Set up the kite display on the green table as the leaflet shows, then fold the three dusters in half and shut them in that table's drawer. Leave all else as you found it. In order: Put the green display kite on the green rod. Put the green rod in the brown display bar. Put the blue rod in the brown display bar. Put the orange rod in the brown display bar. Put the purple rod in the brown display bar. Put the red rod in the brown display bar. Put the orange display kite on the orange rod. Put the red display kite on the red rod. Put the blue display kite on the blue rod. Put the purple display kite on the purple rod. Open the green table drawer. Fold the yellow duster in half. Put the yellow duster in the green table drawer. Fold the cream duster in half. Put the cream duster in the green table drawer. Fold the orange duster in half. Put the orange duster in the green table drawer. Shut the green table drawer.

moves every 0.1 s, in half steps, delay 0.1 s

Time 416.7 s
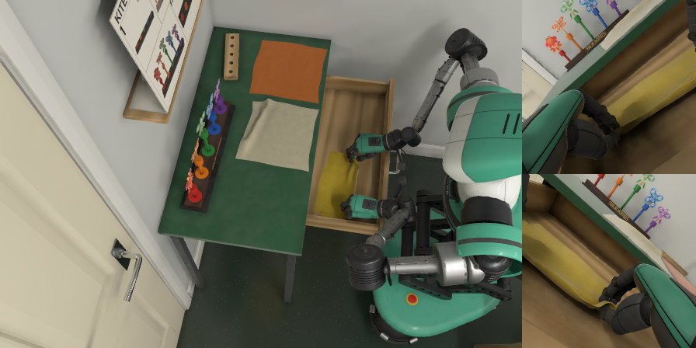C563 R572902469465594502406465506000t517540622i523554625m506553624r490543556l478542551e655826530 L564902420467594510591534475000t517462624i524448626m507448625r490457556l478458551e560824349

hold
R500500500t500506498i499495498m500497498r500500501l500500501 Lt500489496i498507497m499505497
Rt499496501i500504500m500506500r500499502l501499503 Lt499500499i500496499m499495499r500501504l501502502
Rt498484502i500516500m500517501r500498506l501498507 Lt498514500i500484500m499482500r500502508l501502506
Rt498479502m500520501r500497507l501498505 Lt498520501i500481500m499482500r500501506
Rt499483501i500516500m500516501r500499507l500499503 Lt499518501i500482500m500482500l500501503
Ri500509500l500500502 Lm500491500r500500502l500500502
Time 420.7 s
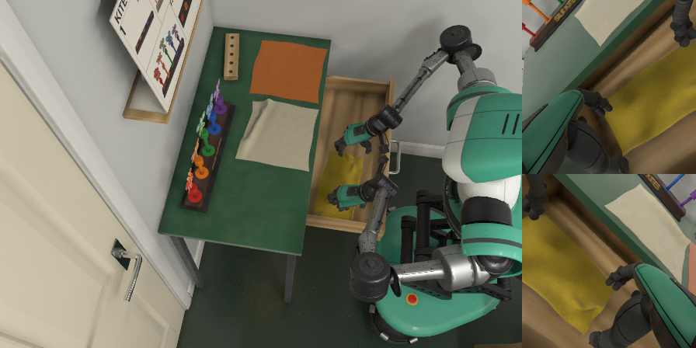C563 R570888470512599500401512506075t515502624i524592625m506592625r490540566l479539560e647824531 L562888422512599496596488474075t515498624i524408626m506408625r490460566l478460559e560810338

R469442530 L471442529
R467442531499500503500 L467442531502500504500
R470444527500500504500 L469446530
R482464518 L482466518501500502500
hold
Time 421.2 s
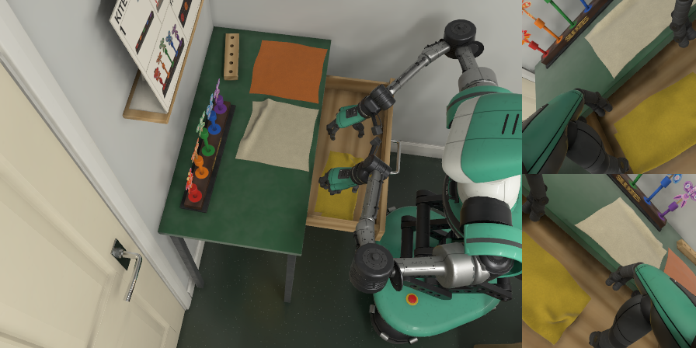C563 R563875477511599499401511505075t515502624i524592625m506592625r490540566l479539560e648819531 L554875429511599497596489474075t515498624i524408626m506408625r490460566l478460559e559803342

hold
hold
R488498507 L488496507501500502500
R473494520501500502500 L473494518
R456490531500500504500e487502499 L456490529500500504500e499494524
R444488538500500506500 L444488538500500506500e499492535
